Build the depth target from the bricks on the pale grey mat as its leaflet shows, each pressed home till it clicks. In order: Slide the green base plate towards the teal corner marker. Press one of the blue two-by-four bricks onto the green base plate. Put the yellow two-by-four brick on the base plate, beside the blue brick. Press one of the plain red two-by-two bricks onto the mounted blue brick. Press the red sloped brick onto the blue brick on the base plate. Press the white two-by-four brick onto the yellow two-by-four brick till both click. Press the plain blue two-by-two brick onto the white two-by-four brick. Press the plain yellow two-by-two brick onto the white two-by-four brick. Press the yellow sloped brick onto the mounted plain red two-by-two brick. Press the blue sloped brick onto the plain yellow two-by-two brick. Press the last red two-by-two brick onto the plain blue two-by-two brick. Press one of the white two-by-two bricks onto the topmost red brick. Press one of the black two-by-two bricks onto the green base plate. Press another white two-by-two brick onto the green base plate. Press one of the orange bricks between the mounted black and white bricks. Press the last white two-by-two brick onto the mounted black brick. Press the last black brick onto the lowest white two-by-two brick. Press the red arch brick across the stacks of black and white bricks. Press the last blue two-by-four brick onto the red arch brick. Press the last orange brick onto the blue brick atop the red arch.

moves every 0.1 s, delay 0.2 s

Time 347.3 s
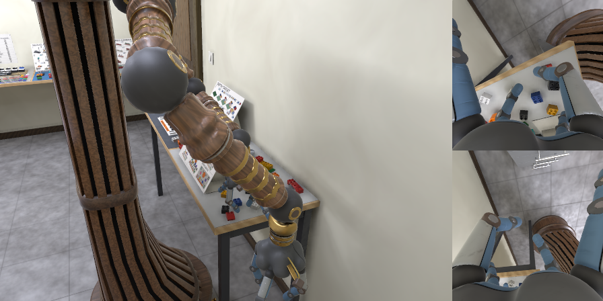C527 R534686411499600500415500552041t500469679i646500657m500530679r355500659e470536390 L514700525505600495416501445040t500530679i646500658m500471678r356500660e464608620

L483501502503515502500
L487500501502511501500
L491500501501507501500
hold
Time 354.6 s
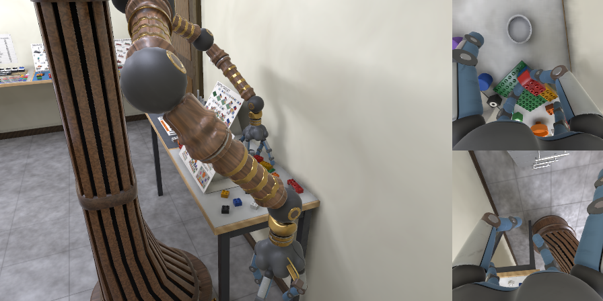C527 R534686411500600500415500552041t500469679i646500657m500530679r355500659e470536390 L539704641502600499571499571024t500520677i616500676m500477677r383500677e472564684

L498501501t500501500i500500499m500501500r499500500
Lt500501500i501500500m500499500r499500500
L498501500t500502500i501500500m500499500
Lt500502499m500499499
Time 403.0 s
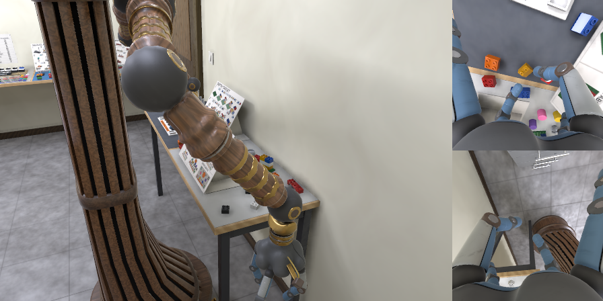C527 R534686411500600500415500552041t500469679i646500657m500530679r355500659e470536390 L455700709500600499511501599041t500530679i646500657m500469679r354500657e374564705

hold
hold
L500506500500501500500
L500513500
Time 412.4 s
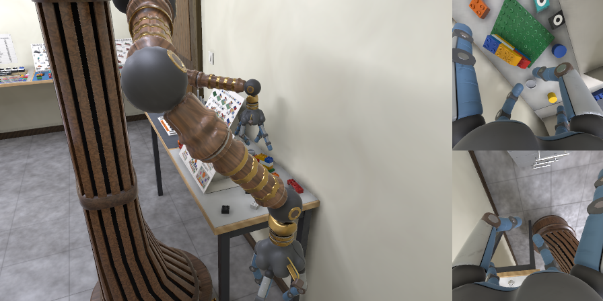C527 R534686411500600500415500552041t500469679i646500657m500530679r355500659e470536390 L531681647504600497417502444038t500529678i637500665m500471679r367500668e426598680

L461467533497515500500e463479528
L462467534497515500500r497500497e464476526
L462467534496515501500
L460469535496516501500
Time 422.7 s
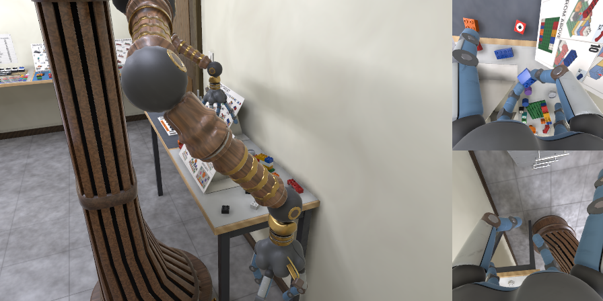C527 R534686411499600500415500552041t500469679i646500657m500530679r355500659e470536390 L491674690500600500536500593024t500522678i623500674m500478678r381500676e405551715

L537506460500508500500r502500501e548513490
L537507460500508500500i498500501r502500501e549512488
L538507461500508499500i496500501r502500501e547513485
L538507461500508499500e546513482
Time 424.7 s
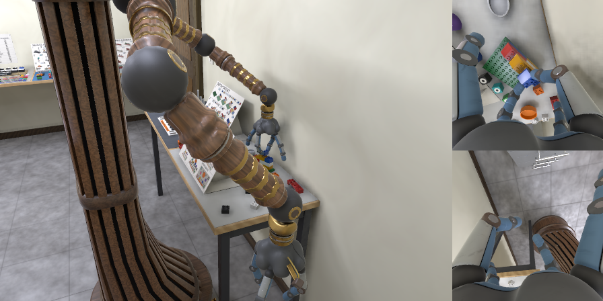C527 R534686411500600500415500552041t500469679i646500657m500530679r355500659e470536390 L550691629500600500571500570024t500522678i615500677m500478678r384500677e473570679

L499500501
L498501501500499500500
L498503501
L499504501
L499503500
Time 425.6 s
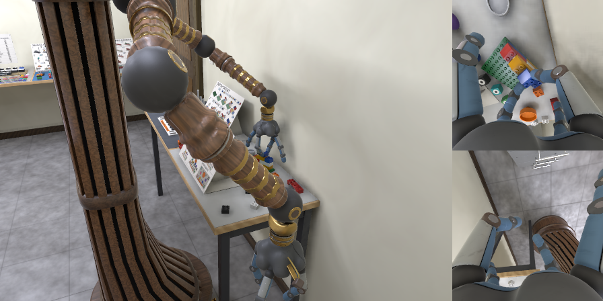C527 R534686411500600500415500552041t500469679i646500657m500530679r355500659e470536390 L550693630500600500570500571024t500522678i615500677m500478678r384500677e473571678

hold
L499501500
L499502500500501500500
L499504500
L498507500
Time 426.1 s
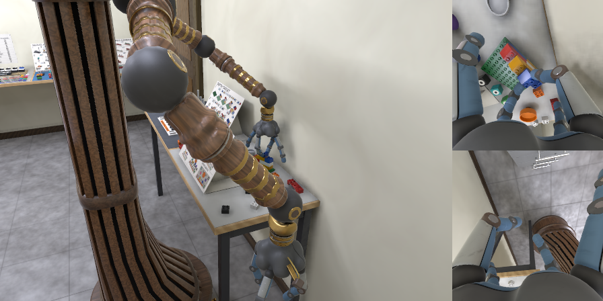C527 R534686411500600500415500552041t500469679i646500657m500530679r355500659e470536390 L550693630500600500570500571024t500521678i615500677m500478678r384500677e473571678

L498510500
L498510500
L498511500
hold
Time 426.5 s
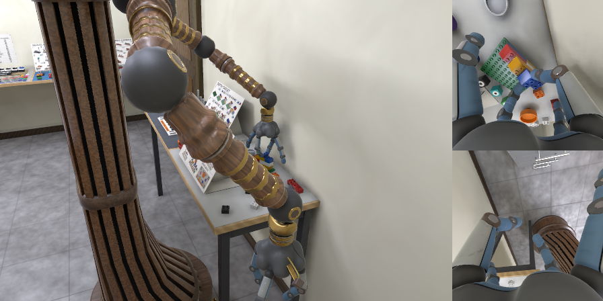C527 R534686411500600500415500552041t500469679i646500657m500530679r355500659e470536390 L550694630500600500571500571024t500521677i615500677m500478677r384500677e473572677

hold
L498507500
L498504500t500478487m500534479
L498503500t500492496m500513494
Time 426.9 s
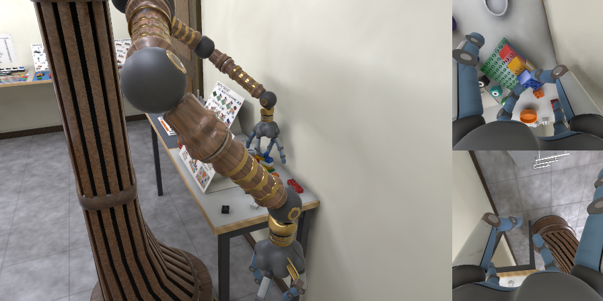C527 R534686411500600500415500552041t500469679i646500657m500530679r355500659e470536390 L550694630500600500571500571024t500521677i615500677m500478677r384500677e473572677

L498502500t500501500m500501500
L498502500t500501500m500499500
Lt500501500m500499500
Lt500501499m500498499
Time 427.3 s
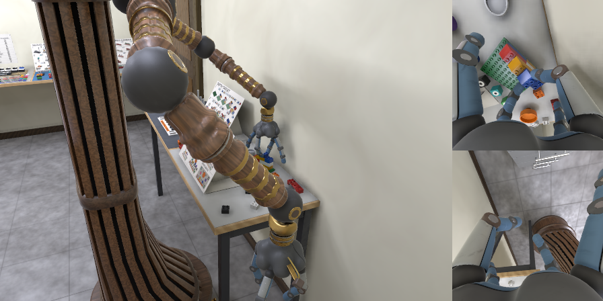C527 R534686411500600500415500552041t500469679i646500657m500530679r355500659e470536390 L550694629500600500571500570028t500524678i615500677m500476678r384500677e473572677

L499498500t500503499i502500499m500497499r498500499
L498490500t500503499m500496499
L497481499m500498500
L492477490t500502501i510500495m500498501r490500495e501489508
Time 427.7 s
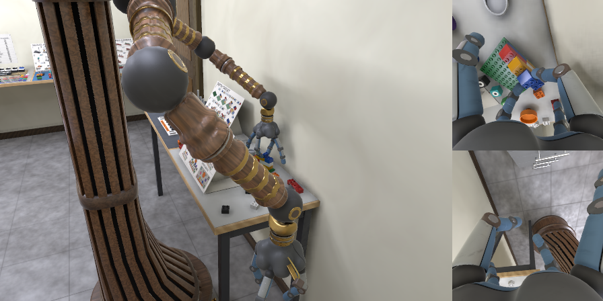C527 R534686411499600500415500552041t500469679i646500657m500530679r355500659e470536390 L550694629500600500571500570032t500526677i616500676m500474677r383500677e473571678

L486478478t500502501i515500492r483500490e502491505
L478489464t500502501i521500487m500498501r480500487e502500497
L472502455t500502501r482500487e503509489
L472511454i511500492r488500490e504515484
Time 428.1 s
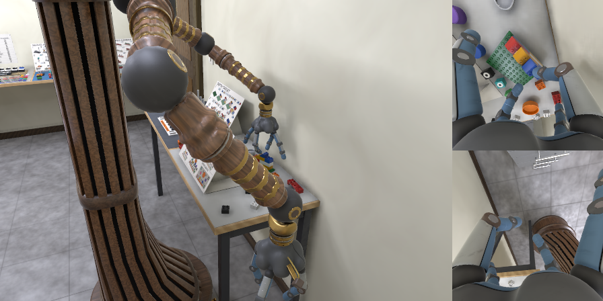C527 R534686411500600500415500552041t500469679i646500657m500530679r355500659e470536390 L546685622500600500571500571038t500529678i627500671m500471678r371500670e472568680

L475514460i507500495r492500494e503516483
L479514468i505500496e502514485
L485513476i504500497
L489511485i504500497r499500499
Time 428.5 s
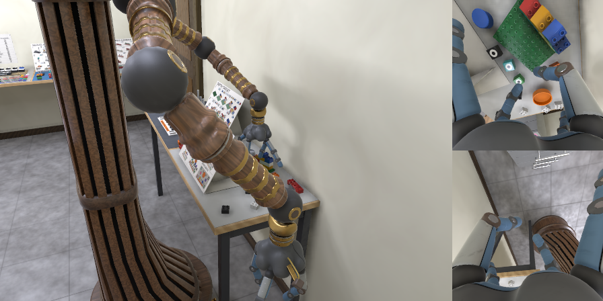C527 R534686411499600500415500552041t500469679i646500657m500530679r355500659e470536390 L535690603500600500571500571040t500530679i642500661m500470678r355500659e473575674

L494509493i503500498
L496505497
hold
L499499501
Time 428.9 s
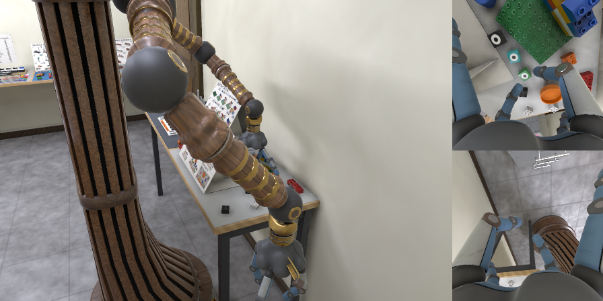C527 R534686411500600500415500552041t500469679i646500657m500530679r355500659e470536390 L531695597500600500571500570040t500530679i646500657m500470678r354500658e473578671

hold
hold
B500505500
B500516500
B500528500
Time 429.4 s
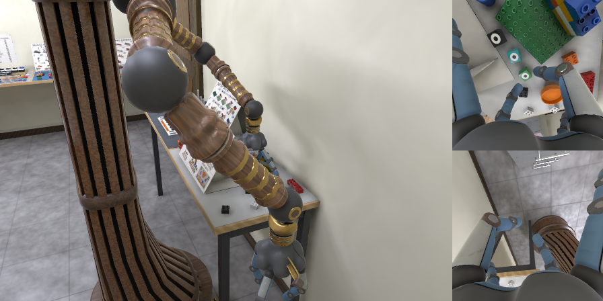C527 R534686411499600500415500552041t500469679i646500657m500530679r355500659e469536391 L531695597500600500571500570040t500530679i646500657m500470678r354500657e473578672

B500538500
B500547500
B500554500
B500559500
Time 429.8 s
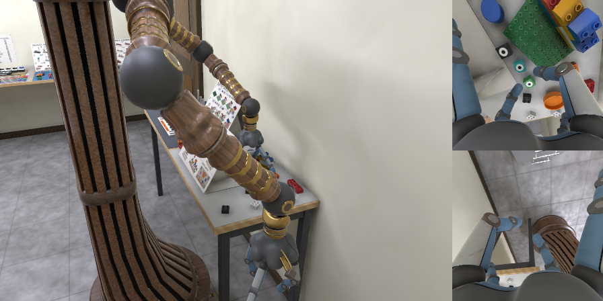C527 R529686424499600500415499552041t500469679i646500657m500530679r355500659e463535405 L526695610500600500571500570040t500530679i646500657m500470678r354500657e466578687

B501563500
B501564500
B500563501
B500561501
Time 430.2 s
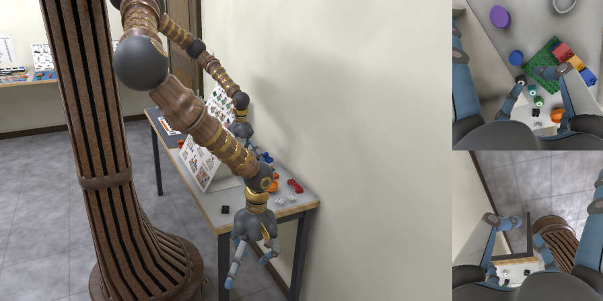C527 R519686449500600500415500552041t500469679i646500657m500530679r355500659e453536431 L516695635500600500571500570040t500530679i646500657m500470678r354500657e457578712

B500556500
B500550500
B500542500
B501532500
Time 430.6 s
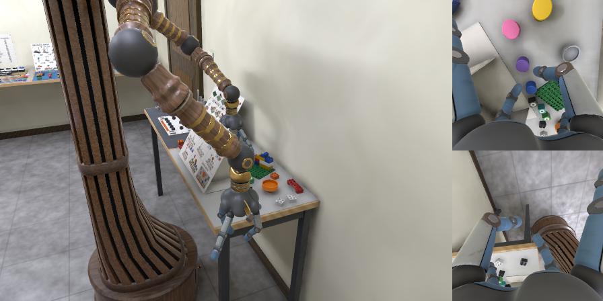C527 R509685474500600500415500552041t500469679i646500657m500530679r355500659e444536455 L505695660500600500571500571040t500530679i646500657m500470678r354500657e447578735

B501521500
B500510500
hold
hold
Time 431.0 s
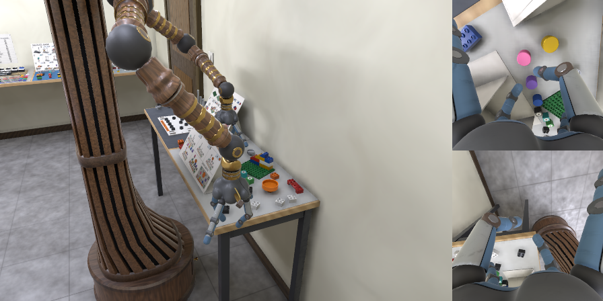C527 R504685486500600500415500552041t500469679i646500657m500530679r355500659e440536464 L501695672500600500571500571040t500530679i646500657m500470678r354500657e443578745

hold
hold
hold
hold
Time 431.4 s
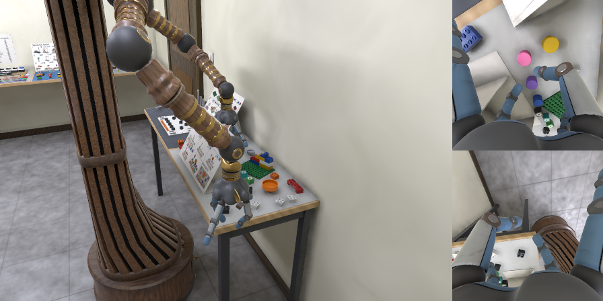C527 R505686484499600500415499552041t500469679i646500657m500530679r355500659e440536464 L501695670500600500571500570040t500530679i646500657m500470678r354500657e443578745

hold
hold
hold
hold
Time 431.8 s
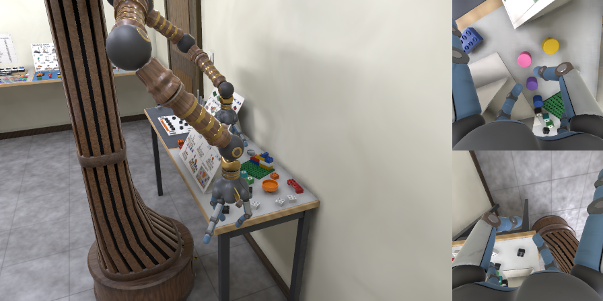C527 R504686485500600500415500552041t500469679i646500657m500530679r355500659e440536464 L501695672500600500571500571040t500530679i646500657m500470678r354500657e443578745

hold
hold
hold
hold
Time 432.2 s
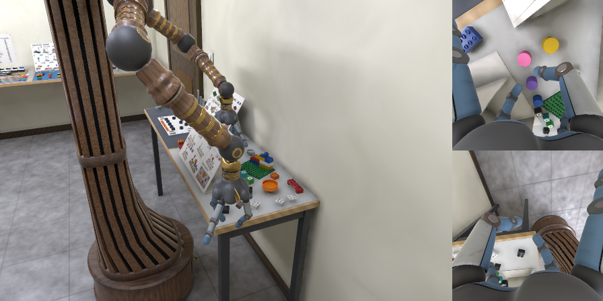C527 R504686485500600500415500552041t500469679i646500657m500530679r355500659e440536464 L501695671500600500571500571040t500530679i646500657m500470678r354500657e443578745

hold
R503494507
R507489515500499500500
R511484522500498500500
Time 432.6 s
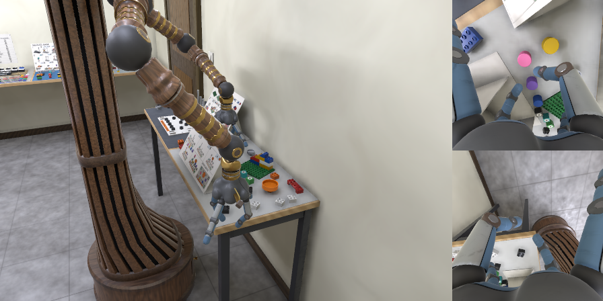C527 R504685485499600500415500552041t500469679i646500657m500530679r355500659e440535464 L501695671500600500571500571040t500530679i646500657m500470678r354500657e443578745

R516479529500498500500
R520474535500498500500
R522470540500498500500
R523469542500497500500
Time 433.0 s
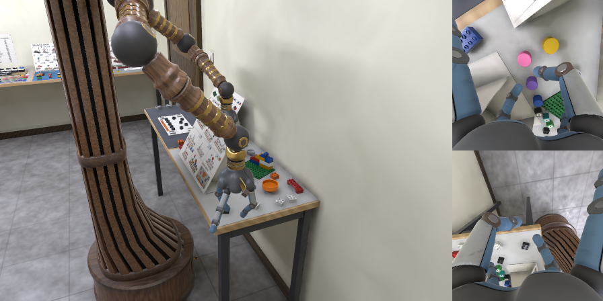C527 R511678496500600500414500550041t500469679i646500657m500530679r355500659e447532465 L501695671500600500571500571040t500530679i646500657m500470678r354500657e443578745

R524469542500497500500
R524469542500497500500
R523469543501497500500
R523470543501497500500
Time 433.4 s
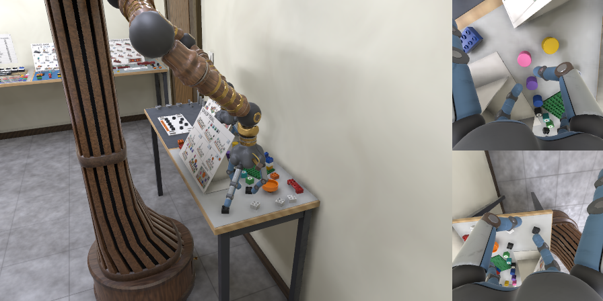C527 R522664515500600499412500547041t500469679i646500657m500530679r355500659e459526468 L501695671500600500571500571040t500530679i646500657m500470678r354500657e443578745

R523470541500497500500
R521471538500498500500
R519474535501498500500e530489515
R515479529501498500500e526491514
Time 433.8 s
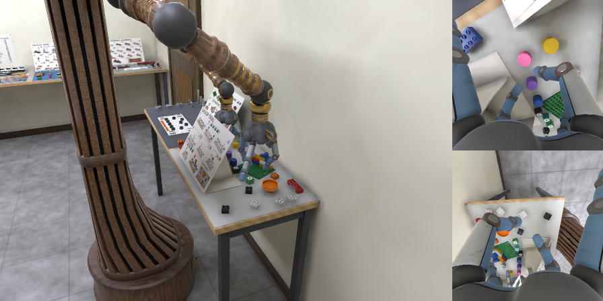C527 R533651533500600499410500543041t500469679i646500657m500530679r355500659e473522473 L501695671500600500571500571040t500530679i646500657m500470678r354500657e443578745

R512484522500498500500e518496510
R507488516e513499508
R504492510
R501496506
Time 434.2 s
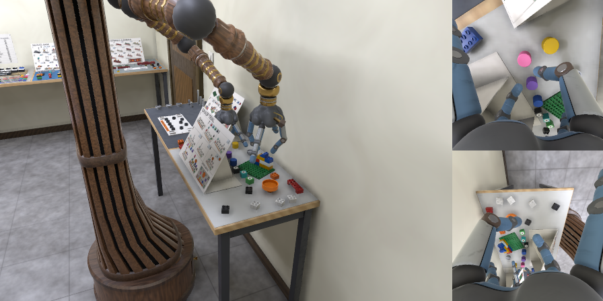C527 R540642545500600500408500540041t500469679i646500657m500530679r355500659e481518478 L501695671500600500571500571040t500530679i646500657m500470678r354500657e443578745

hold
hold
hold
hold
hold
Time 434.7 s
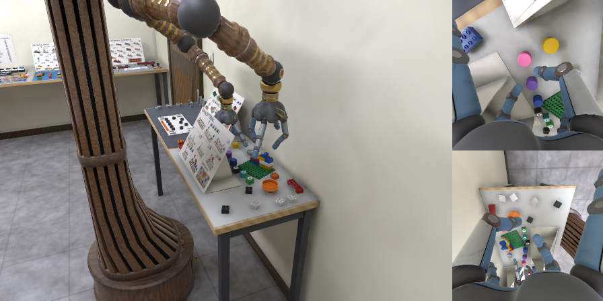C527 R541641547500600500408500540041t500469679i646500657m500530679r355500659e482518478 L501695671500600500571500571040t500530679i646500657m500470678r354500657e443578745

R499499501
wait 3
R492498507500499500500 L495499509
R485497514 L490498518
R478497522499498500500 L485497527
R472497528499497500500 L481496535
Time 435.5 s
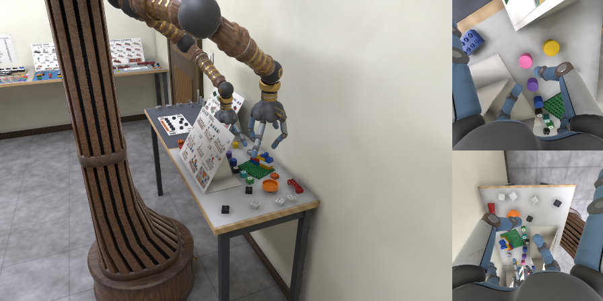C527 R538641550500600500408500540041t500469679i646500657m500530679r355500659e482519478 L499694675500600500571500571040t500530679i646500657m500470678r354500657e441577748

R465497535499497500500 L477496543
R460497539499496500500 L474496549
R458496541498496501500e521508516 L473496552e470483533
R459496541498496501500e524510520 L473496552e470481531
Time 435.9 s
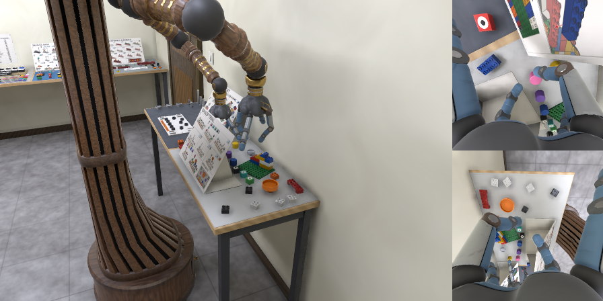C527 R524640564500600498406501535041t500469679i646500657m500530679r355500659e486521481 L490693693500600500571500570040t500530679i646500657m500470678r354500657e428573762

R459497541499496501500e524515522 L473496552e468481529
R459497541499496501500 L473496551e468481527
R459497540499496501500 L472496552
R458497541499497501500 L472496552
